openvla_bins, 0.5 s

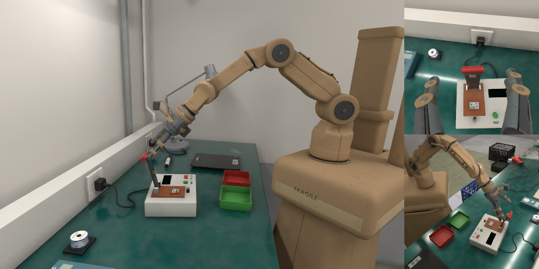R -143 41 726, -69 71 16, -4 -26 97, 106, tips 0 -62 123, 10 63 123, -10 62 123. Camera 422, 3 -97 -25

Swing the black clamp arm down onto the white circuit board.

116 141 130 128 128 128 209 128 139 128 128 117 127 128 117 127
